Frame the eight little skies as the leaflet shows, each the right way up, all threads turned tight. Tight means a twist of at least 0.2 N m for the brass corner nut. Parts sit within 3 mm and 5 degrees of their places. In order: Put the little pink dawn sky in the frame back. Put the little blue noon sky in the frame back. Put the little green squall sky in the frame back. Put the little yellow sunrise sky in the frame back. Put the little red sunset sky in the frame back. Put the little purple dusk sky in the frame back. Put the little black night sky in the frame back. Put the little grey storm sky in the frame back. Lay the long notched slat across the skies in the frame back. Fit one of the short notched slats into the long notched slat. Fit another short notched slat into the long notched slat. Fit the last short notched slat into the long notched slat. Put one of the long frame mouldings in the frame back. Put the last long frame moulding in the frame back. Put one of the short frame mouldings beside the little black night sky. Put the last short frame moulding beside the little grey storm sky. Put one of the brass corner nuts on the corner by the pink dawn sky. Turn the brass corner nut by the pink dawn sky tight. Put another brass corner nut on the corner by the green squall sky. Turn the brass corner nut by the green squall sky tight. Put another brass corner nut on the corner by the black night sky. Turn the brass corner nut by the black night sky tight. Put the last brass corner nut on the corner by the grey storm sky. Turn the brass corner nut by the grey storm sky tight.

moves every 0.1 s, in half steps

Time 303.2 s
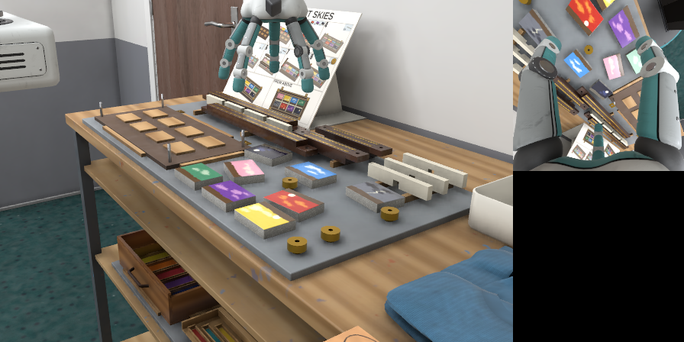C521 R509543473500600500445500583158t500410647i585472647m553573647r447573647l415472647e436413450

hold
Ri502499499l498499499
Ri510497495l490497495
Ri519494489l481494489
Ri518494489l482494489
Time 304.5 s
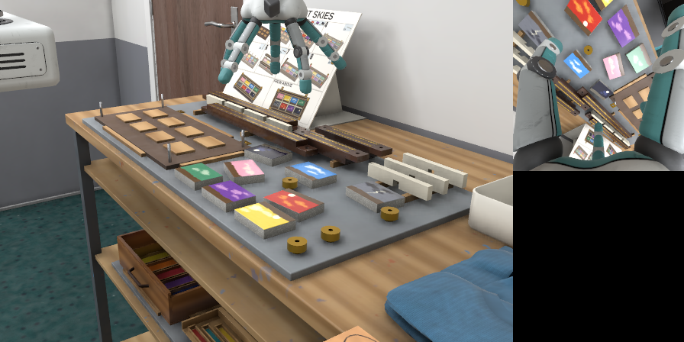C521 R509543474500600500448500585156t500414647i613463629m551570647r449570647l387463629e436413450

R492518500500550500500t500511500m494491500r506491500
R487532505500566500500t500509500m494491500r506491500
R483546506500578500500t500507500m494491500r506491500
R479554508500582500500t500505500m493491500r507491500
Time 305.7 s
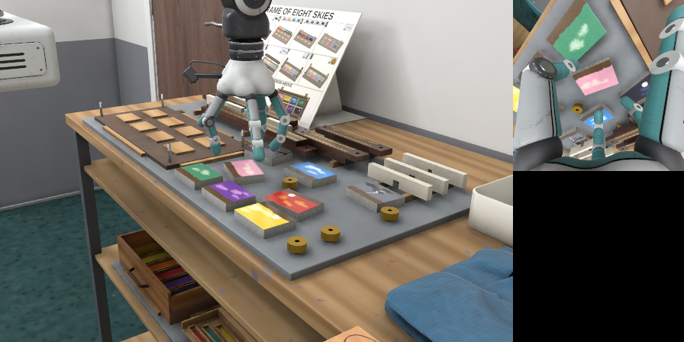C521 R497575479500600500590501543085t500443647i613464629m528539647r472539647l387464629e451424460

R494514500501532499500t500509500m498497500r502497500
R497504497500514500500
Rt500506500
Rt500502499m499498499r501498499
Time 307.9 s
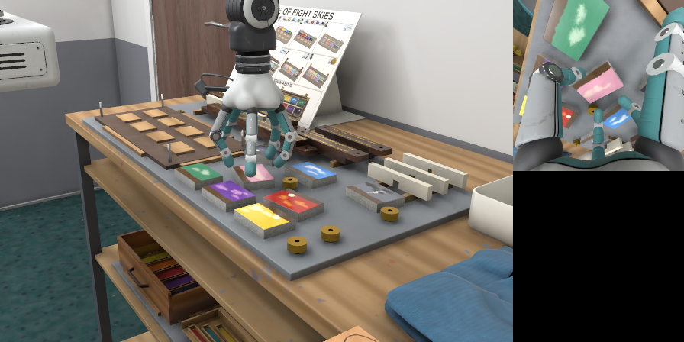C521 R501579472501600495596500526072t500456646i611464631m526536646r474536646l389464631e455427458

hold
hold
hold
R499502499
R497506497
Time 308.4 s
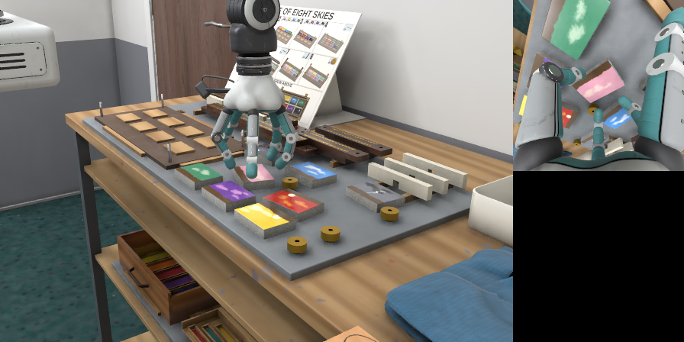C521 R501580472501600494596500526072t500456646i611464631m526536646r474536646l389464631e455427459

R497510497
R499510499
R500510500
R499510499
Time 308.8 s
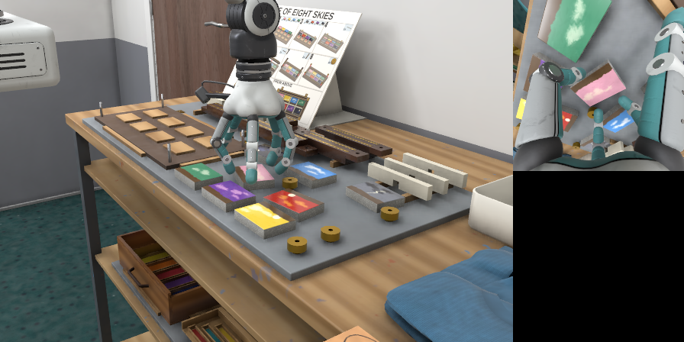C521 R501582472501600494596500526072t500456646i611464631m526536646r474536646l389464631e457429459

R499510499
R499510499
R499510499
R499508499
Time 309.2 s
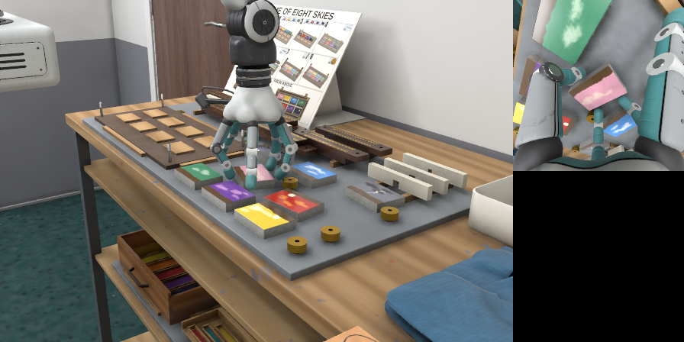C521 R501585472501600494596500526072t500456646i611464631m526536646r474536646l389464631e458430460

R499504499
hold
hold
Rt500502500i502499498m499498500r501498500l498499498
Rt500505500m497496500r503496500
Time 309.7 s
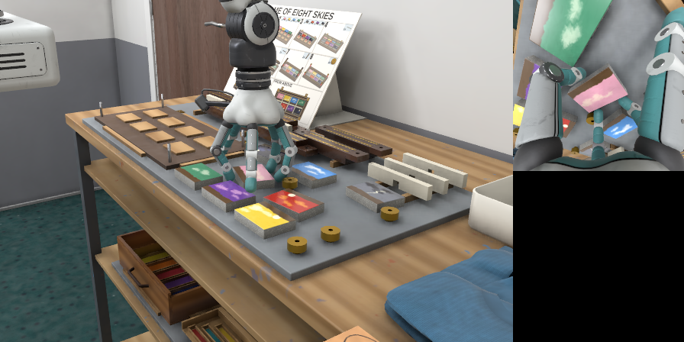C521 R501585472501600494596500526070t500457646i611464631m526535646r474535646l389464631e459431460

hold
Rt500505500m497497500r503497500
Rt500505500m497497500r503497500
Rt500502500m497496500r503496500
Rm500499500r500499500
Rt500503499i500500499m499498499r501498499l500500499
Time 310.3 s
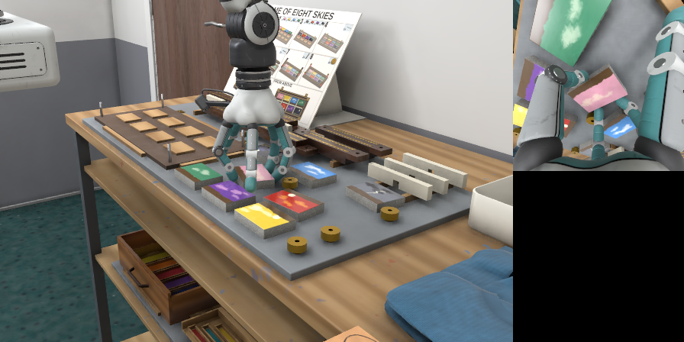C521 R501585472501600494596500526061t500461647i611464631m522531647r478531647l389464631e459431460

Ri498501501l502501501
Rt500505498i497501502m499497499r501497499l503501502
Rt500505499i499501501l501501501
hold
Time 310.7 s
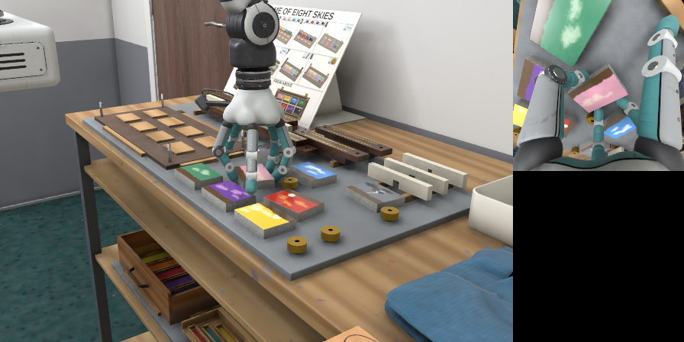C521 R501585472501600494596500526060t500462647i605466636m522531646r478531646l395466636e459431460

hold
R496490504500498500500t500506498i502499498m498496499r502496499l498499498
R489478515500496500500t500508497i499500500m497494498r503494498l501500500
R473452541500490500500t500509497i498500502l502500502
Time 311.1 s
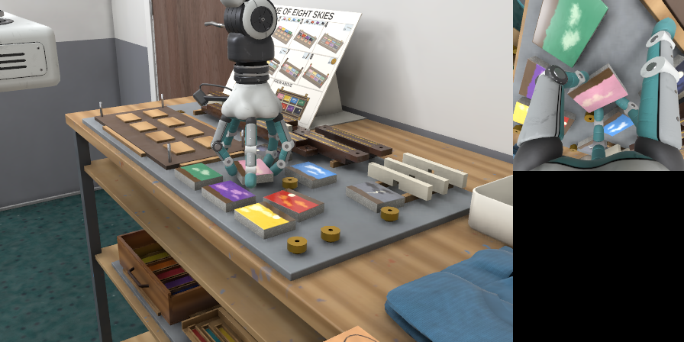C521 R499582474502600494596500529059t500463646i602467638m522531646r478531646l398467638e457429460

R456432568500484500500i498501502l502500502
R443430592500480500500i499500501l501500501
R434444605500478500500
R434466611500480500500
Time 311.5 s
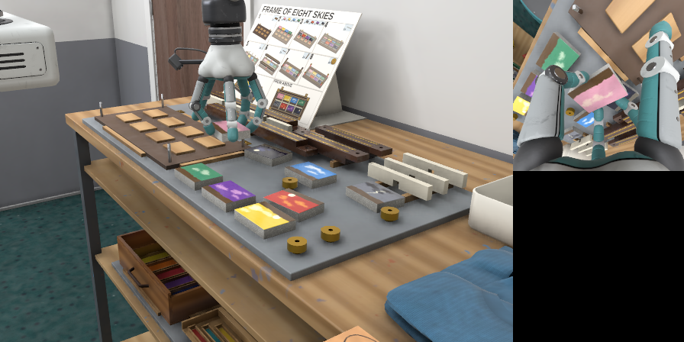C521 R487569495503600494590499543059t500463646i601467640m522531646r478531646l399467640e442420466

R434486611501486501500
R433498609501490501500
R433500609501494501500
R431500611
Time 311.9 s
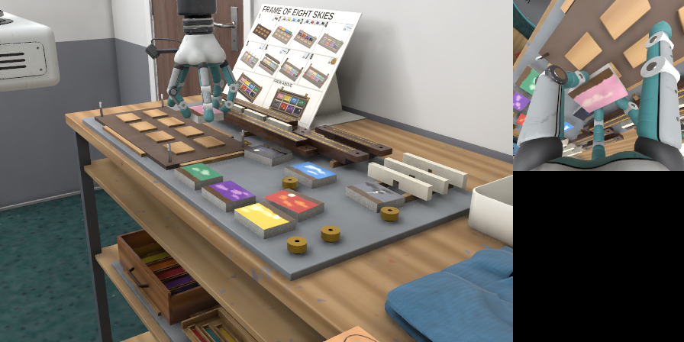C521 R473568520504600494588500548059t500463646i600467640m522531646r478531646l400467640e434421477

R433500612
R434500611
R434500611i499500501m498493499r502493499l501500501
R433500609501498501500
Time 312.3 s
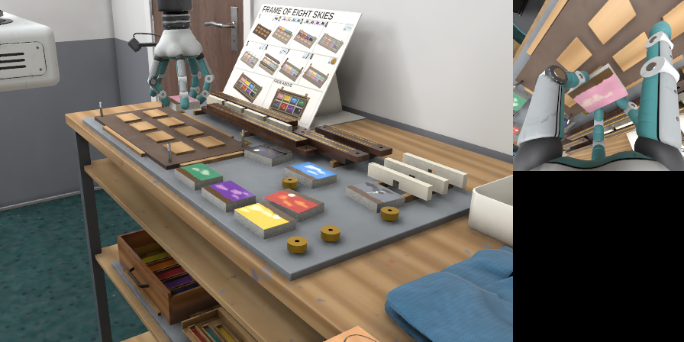C521 R458568544503600494587500548059t500463646i600467640m522531646r478531646l400467640e427426489

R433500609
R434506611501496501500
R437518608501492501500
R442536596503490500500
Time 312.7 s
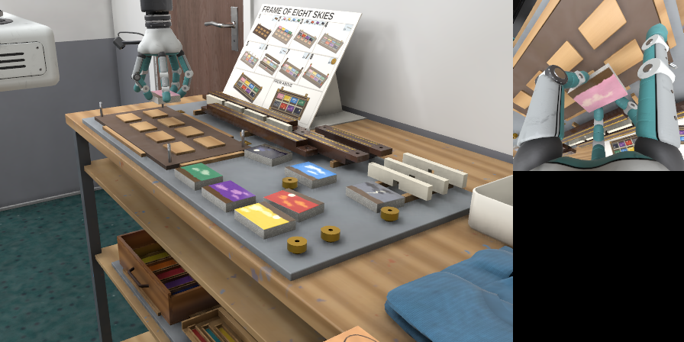C521 R444571568503600494585500552059t500463646i598468641m522531647r478531647l402468641e421435502

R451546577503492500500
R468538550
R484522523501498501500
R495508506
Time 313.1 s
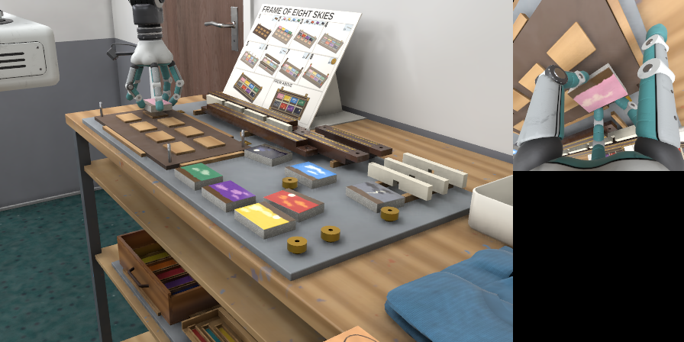C521 R438579578503600494584500555059t500463646i598468641m522531647r478531647l402468641e418445510

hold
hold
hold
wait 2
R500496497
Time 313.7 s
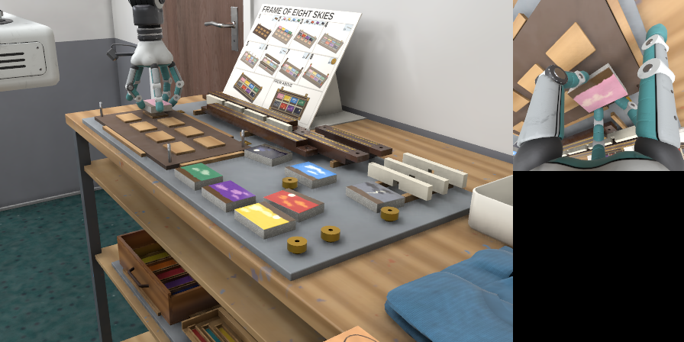C521 R438579578503600495584500555059t500463646i598468641m522531647r478531647l402468641e418445510

R501496496
hold
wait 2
R499500499t500507498m499494498r501494498
R497504497t500506498i502500498m499495498r501495498l498500498
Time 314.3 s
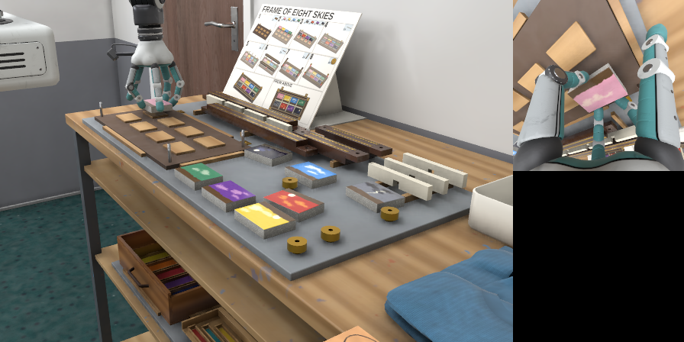C521 R439579578503600495584500555059t500463646i598468641m522530647r478531647l402468641e418445510

R497506497t500505499i503499498m500495499l497499498
R500508497i504499497m500496499r500496499l496499497
R500508497i506498496l494498496
R500506497t500505498i505498496m500497499r499497499
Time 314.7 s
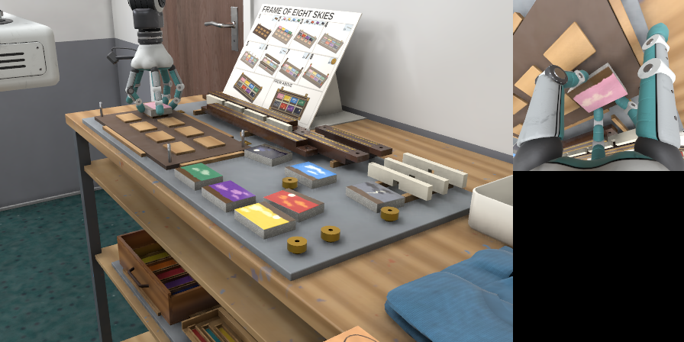C521 R438581578503600495584500555059t500462647i599468640m522530646r478530646l401468640e418446511

R499506499i505498496l495498496
R500506497i504499497l496499497
R500504497t500502500i502500499m500498500r500499500l499500499
Rt500500501i500500501m500500501r500500501l501500501
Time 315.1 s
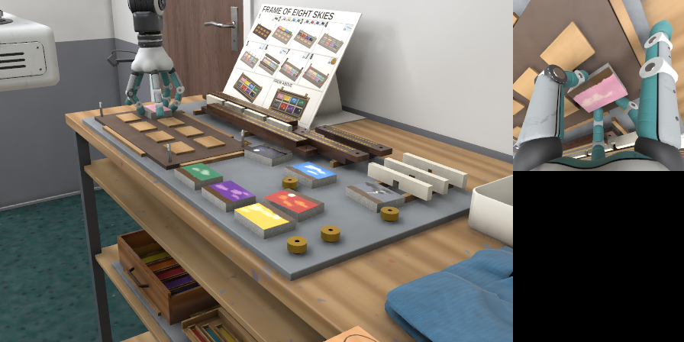C521 R438583578503600495584500555060t500462647i602467639m522530646r478530646l398467638e418447512

Rt500499500m500501500
Rm501501500r499501500
Rt500499499
Rt500499500m501501500
Rt500496500m502503500r498503500
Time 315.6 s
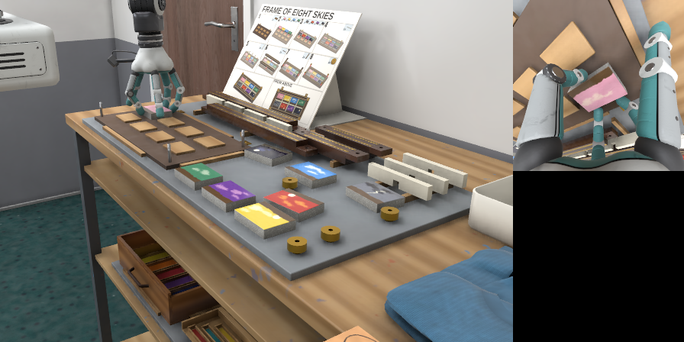C521 R438583578503600495584500555064t500460647i600467640m523532647r477532646l399467639e418447512

Ri502499499l498500499
Ri506498495l493498495
Ri509497493l491498493
Ri510497492
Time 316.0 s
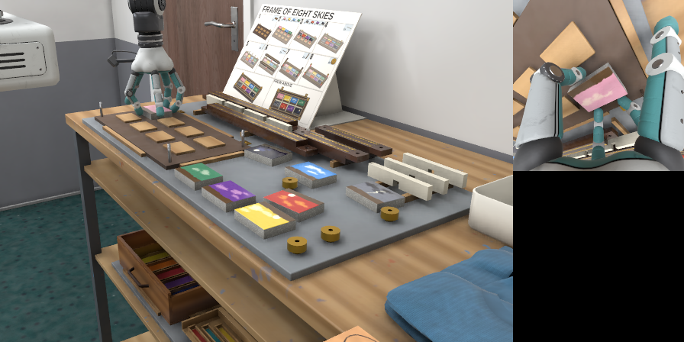C521 R438583578503600495584500555070t500456647i606465635m525534647r475534647l394466635e418447512

Rt500501500i508498493l493498494
R500496497
R500490497l497499497
R500486497i503499497l498499498
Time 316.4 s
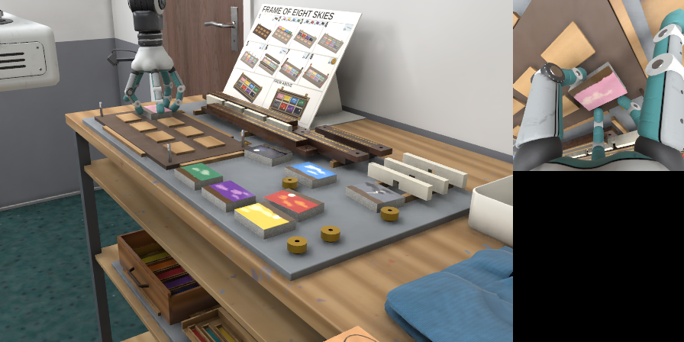C521 R438582578503600495584500555069t500457647i610465632m525534647r475534647l389464631e418447511

R500486497
R500490497l498499498
Ri504499496
hold
Ri503499497
hold
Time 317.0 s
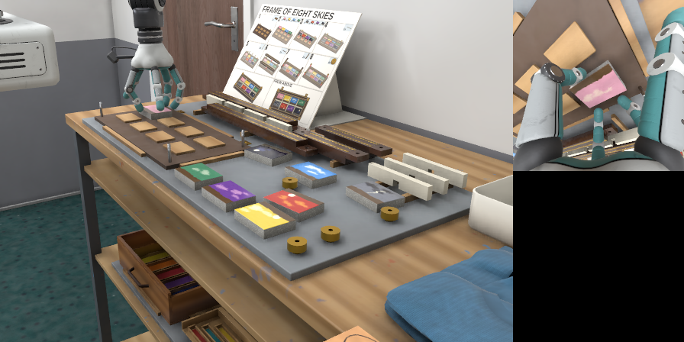C521 R438581578503600495584500555069t500457647i611464631m525534647r475534647l387463629e418446511

R500492494
R505484488
R521468474501502501500t500499500m501501500r499501500
R542450449501506501500
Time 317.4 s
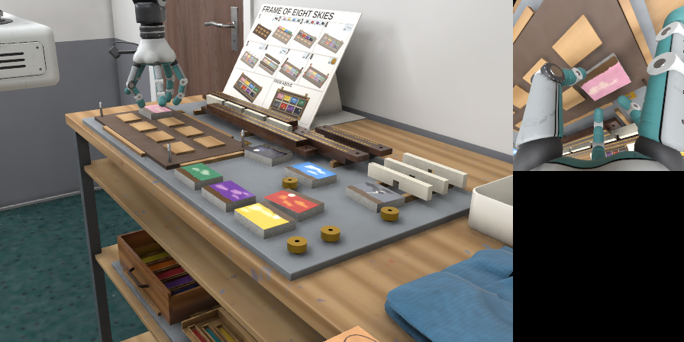C521 R441576574502600495584500554070t500457647i611464631m525535647r475535647l387463629e419443508

R561448428503506500500
R574466410503506500500
R581484403501502501500
R583494400501498501500
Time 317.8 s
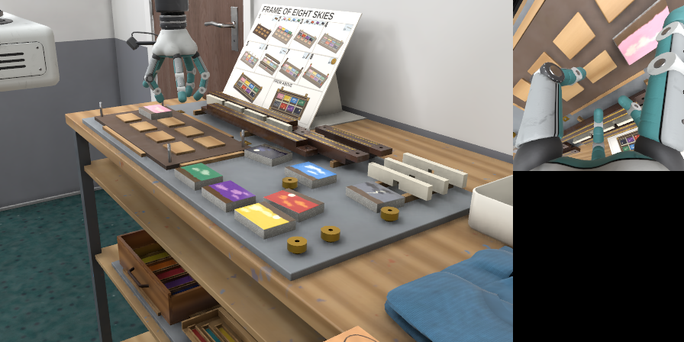C521 R458570555502600498586500552071t500456647i611464631m526535647r474535647l387463629e426432497

R583496400501496501500
R583498400501494501500
R582498402501492501500
R582498402501492501500
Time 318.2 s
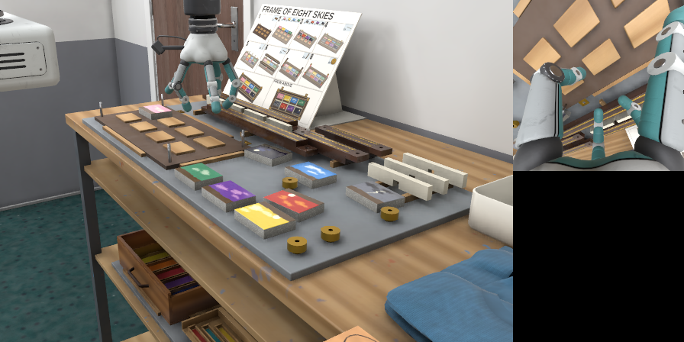C521 R476570534500600500583500556071t500456647i611464631m526535647r474535647l387463629e435427486

R583498400501492501500
R583498400503494500500
R583498400503494500500
R582498402501494501500
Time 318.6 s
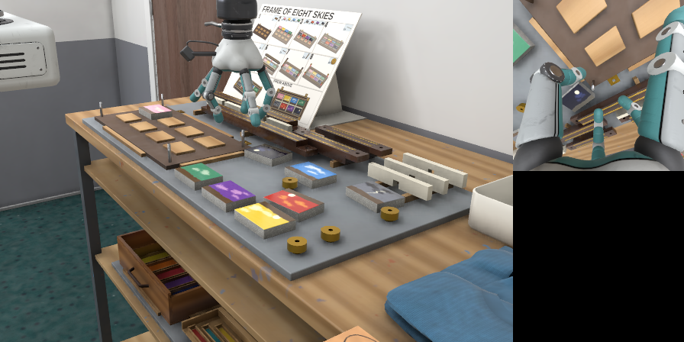C521 R494570513499600502580500560071t500456647i611464631m526535647r474535647l387463629e444426475

R582498402501494501500
R583498403501496501500
R582504402501502501500
R583512400501506501500
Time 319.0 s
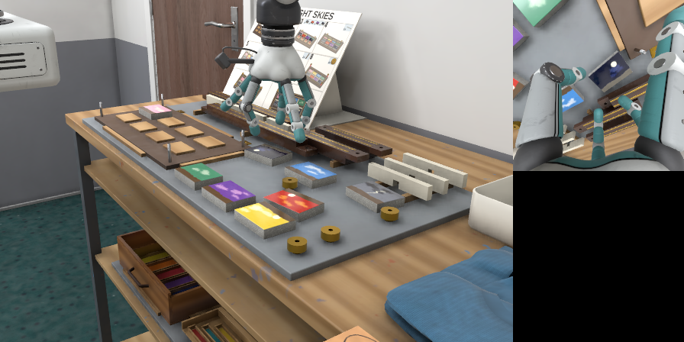C521 R512571492497600504580500561071t500456647i611464631m526535647r474535647l387463629e454428464

R577524407501508501500
R567538421503510500500
R548540441501508499500
R527530465499506499500
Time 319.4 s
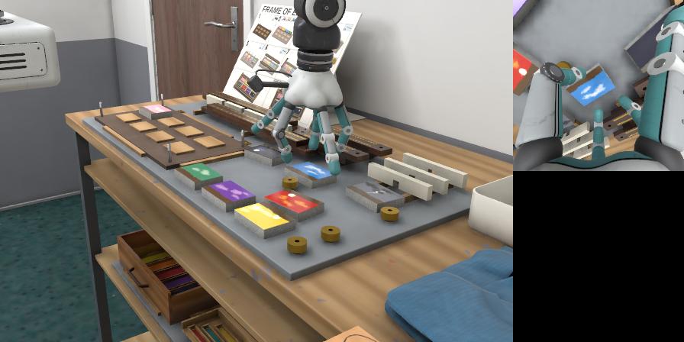C521 R525578477496600506583500556071t500456647i611464631m526535647r474535647l387463629e465436456

R511514485
hold
hold
hold
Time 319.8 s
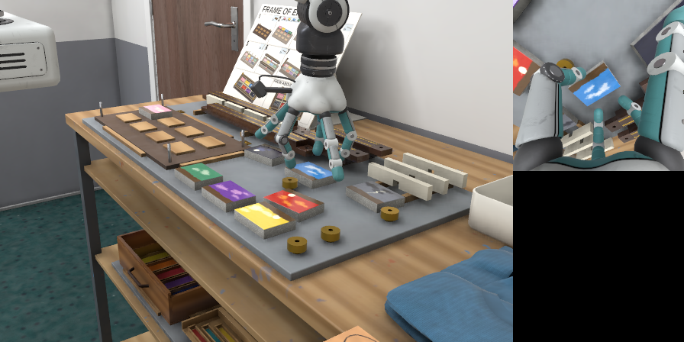C521 R526579476497600505583500555071t500456647i611464631m526535647r474535647l387463629e466437456

hold
hold
R497500500
hold
R497498500
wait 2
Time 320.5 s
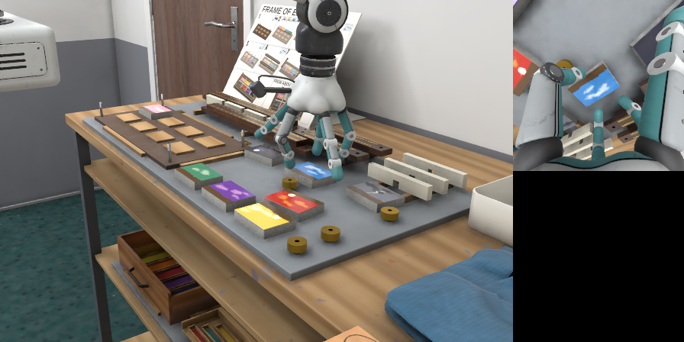C521 R526580476497600505583500555071t500456647i611464631m526535647r474535647l387463629e466437456

R499500499
R499504499
R499508499
R499510499501502501500
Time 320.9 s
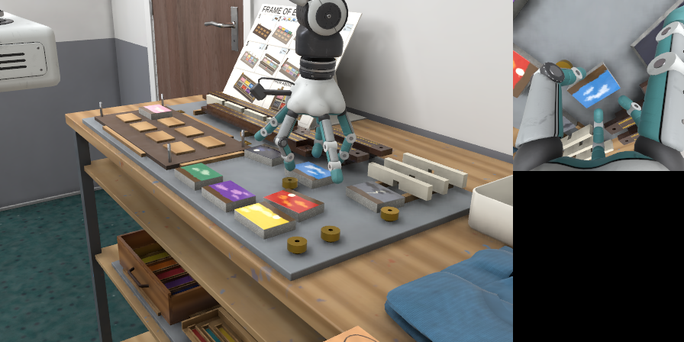C521 R525581476497600505584500555071t500456647i611464631m526535647r474535647l387463629e466438456

R499510499
R499510499
R499508499
R499508499
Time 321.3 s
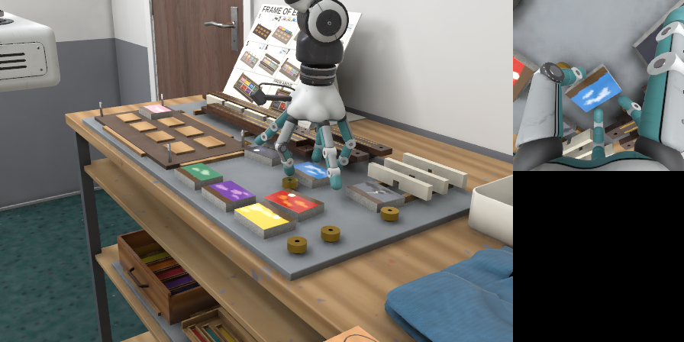C521 R525583476496600505584500554071t500456647i611464631m526535647r474535647l387463629e468440456

R499510499
R499510499
R499506499
hold
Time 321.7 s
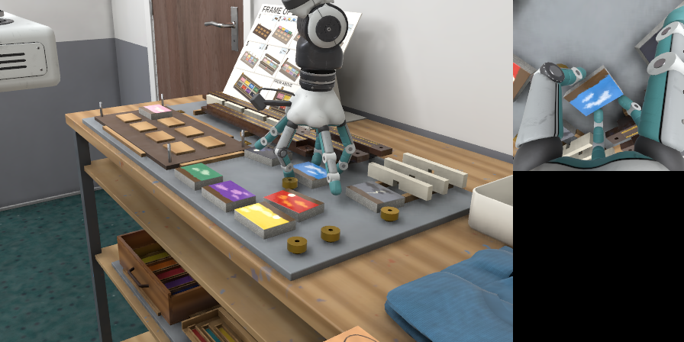C521 R525585476496600505584500554071t500456647i611464631m526535647r474535647l387463629e469441457

hold
Rt500504500i501499498m498497500r502498500
Rt500506500m497496500r503496500
Rm497496500
Rt500506500m497496500r503496500
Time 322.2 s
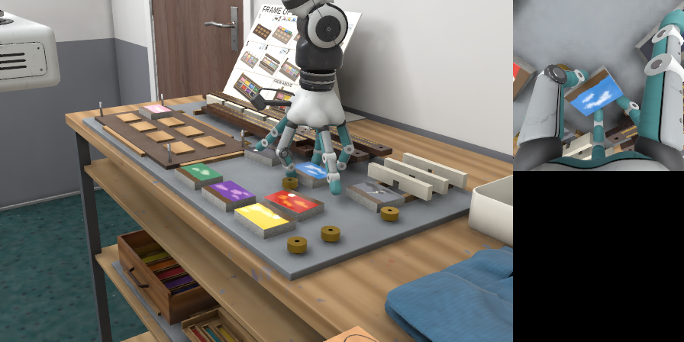C521 R525585476496600505584500554062t500462647i609464633m523532647r477532647l387463629e469441457

Rt500506500m497496500r503496500
Rt500502500m499499500r500499500
Rt500504498i503499498m498497499r502497499l501500501
Ri501500499l503501503
Rt500506498i499501501m497495499r503496499l504502504
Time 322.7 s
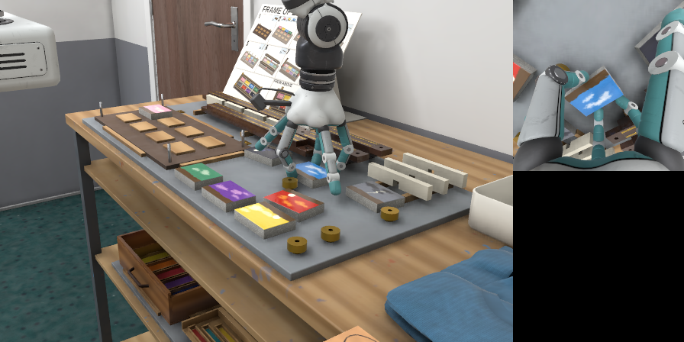C521 R525585476496600505584500554061t500463647i609464632m522531647r477532647l389464631e469441457

Ri497501502l505502504
Ri495502504r502496499
hold
Ri495502503l504501503
R496494502t500508497i495501503m496494497r503494498l506502504
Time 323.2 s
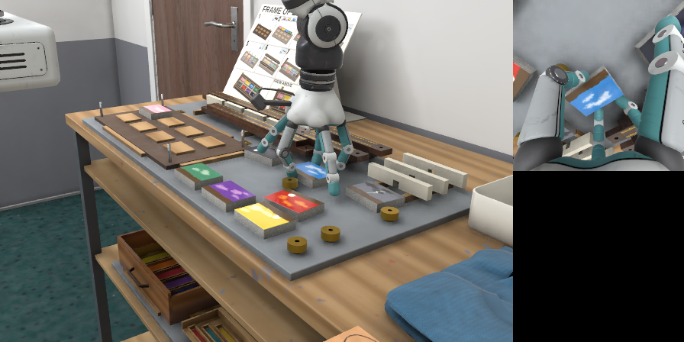C521 R525585476496600505584500554060t500463647i604466636m522531647r478531647l394466635e469441457

R492488506500498500500t500510497i494502504m496492497r504493498l506502504
R480472519i494502504l506502504
R459448539500496500500i494502504r504493498l507502504
R440432559501494499500i493502504l507502504
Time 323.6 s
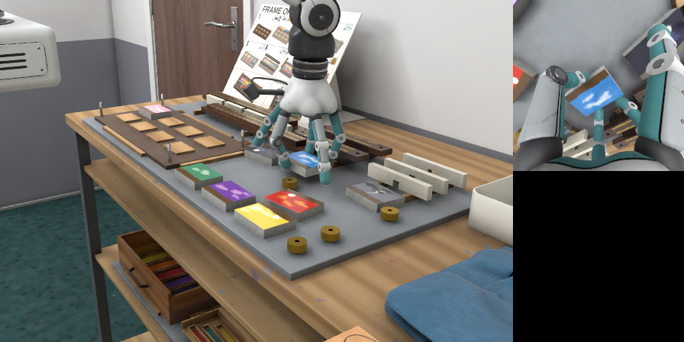C521 R521579481496600505583500556059t500463647i597468641m522531647r478531647l401468640e464436458

R423432576i493502504l507502504
R413448586500500500500
R412470587499504501500i496501502r503493498l505501503
R412488587500508503500
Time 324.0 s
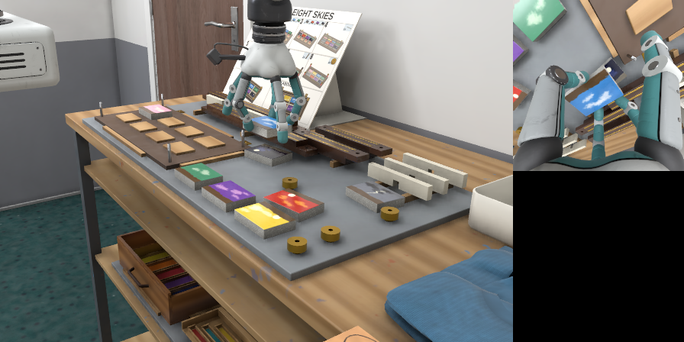C521 R504568499497600505583500556059t500463647i591470644m522531647r478531647l408470643e450425465

R412498587501510501500
R413498586501510501500
R413498586501508501500
R410504586
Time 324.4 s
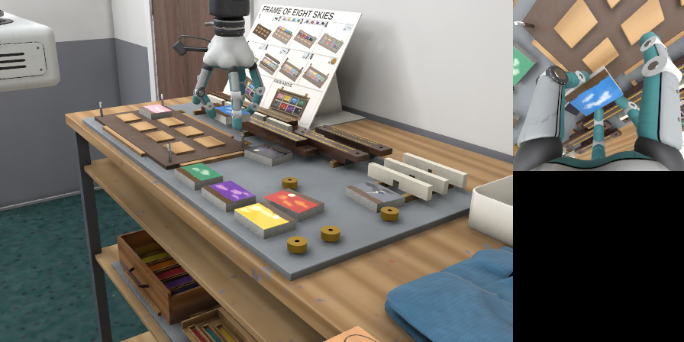C521 R485568518497600505586500550059t500463647i590471645m522531647r478531647l410470645e441423475

R413516586501498501500
R419528580501494501500
R431542570501492501500
R448542550501492501500
